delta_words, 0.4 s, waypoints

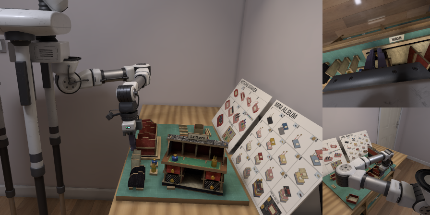R -97 454 933, 13 99 0, 2 -1 100, 9. Base. Camera 506, 1 29 96, 100 -3 0

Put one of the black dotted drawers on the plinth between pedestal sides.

R right 1 near 2 close 9 B500500500
